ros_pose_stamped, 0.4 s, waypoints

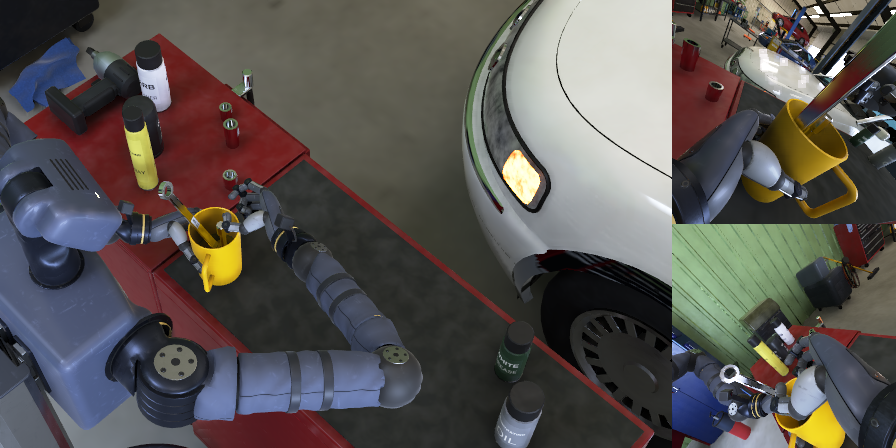R 412 67 217, -51 82 -27, 84 54 4, 17, tips 17 25 107, 18 69 108, 7 44 74, -10 40 66, -21 39 60. L 397 91 70, 19 -93 -30, -98 -19 -1, 93, tips 15 9 124, 20 -102 125, 4 -96 126, -13 -96 123, -27 -93 108. Camera -244 -847 1791, 41 39 -83, 70 -71 1
right_pose: {position: {x: 0.4121, y: 0.0670, z: 0.2166}, orientation: {x: -0.369, y: -0.705, z: -0.305, w: 0.524}}
right_gripper: {position: 0.0168}
right_thumb: {thumb_x: 0.0167, thumb_y: 0.0247, thumb_z: 0.1067}
right_index: {index_x: 0.0175, index_y: 0.0693, index_z: 0.1082}
right_middle: {middle_x: 0.0066, middle_y: 0.0437, middle_z: 0.0741}
right_ring: {ring_x: -0.0096, ring_y: 0.0399, ring_z: 0.0659}
right_little: {little_x: -0.0214, little_y: 0.0387, little_z: 0.0599}
left_pose: {position: {x: 0.3971, y: 0.0906, z: 0.0700}, orientation: {x: 0.622, y: -0.515, z: 0.457, w: 0.373}}
left_gripper: {position: 0.0935}
left_thumb: {thumb_x: 0.0149, thumb_y: 0.0094, thumb_z: 0.1237}
left_index: {index_x: 0.0204, index_y: -0.1024, index_z: 0.1252}
left_middle: {middle_x: 0.0036, middle_y: -0.0957, middle_z: 0.1264}
left_ring: {ring_x: -0.0130, ring_y: -0.0960, ring_z: 0.1229}
left_little: {little_x: -0.0273, little_y: -0.0928, little_z: 0.1079}

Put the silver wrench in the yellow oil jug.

right_pose: {position: {x: 0.4510, y: 0.0160, z: 0.2308}, orientation: {x: -0.369, y: -0.705, z: -0.305, w: 0.523}}
right_gripper: {position: 0.0165}
right_thumb: {thumb_x: 0.0175, thumb_y: 0.0252, thumb_z: 0.1067}
right_index: {index_x: 0.0173, index_y: 0.0697, index_z: 0.1081}
right_middle: {middle_x: 0.0066, middle_y: 0.0438, middle_z: 0.0736}
right_ring: {ring_x: -0.0097, ring_y: 0.0404, ring_z: 0.0661}
right_little: {little_x: -0.0213, little_y: 0.0386, little_z: 0.0600}
left_pose: {position: {x: 0.3969, y: 0.0903, z: 0.0704}, orientation: {x: 0.623, y: -0.514, z: 0.456, w: 0.374}}
left_gripper: {position: 0.0960}
left_thumb: {thumb_x: 0.0147, thumb_y: 0.0137, thumb_z: 0.1213}
left_index: {index_x: 0.0203, index_y: -0.1052, index_z: 0.1241}
left_middle: {middle_x: 0.0035, middle_y: -0.0990, middle_z: 0.1262}
left_ring: {ring_x: -0.0130, ring_y: -0.0992, ring_z: 0.1227}
left_little: {little_x: -0.0273, little_y: -0.0954, little_z: 0.1068}
